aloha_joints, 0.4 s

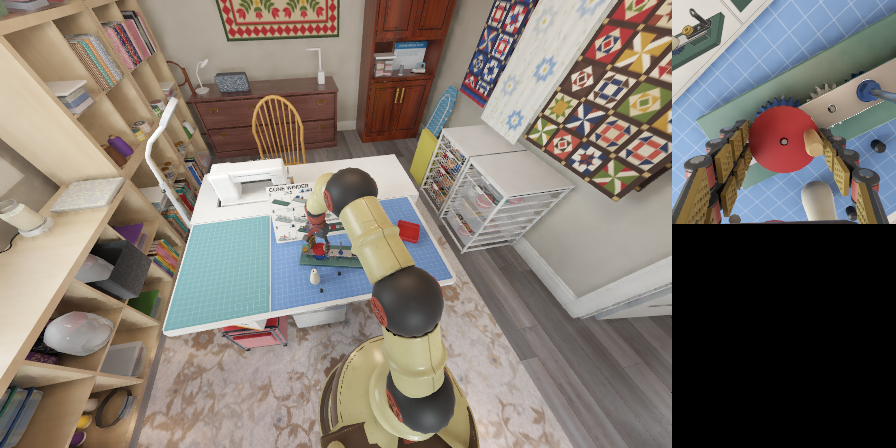R joints -7 33 34 76 0 37 52, 655 78 84, -1 0 -100, -70 -71 1, 69. Torso joints 255. Camera 51 172 988, 61 -18 -77, -28 -96 0
[-0.125, 0.580, 0.586, 1.329, -0.005, 0.649, 0.911, 0.52, 0.255]

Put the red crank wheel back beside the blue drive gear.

[-0.124, 0.577, 0.591, 1.334, -0.005, 0.638, 0.911, 0.45, 0.255]
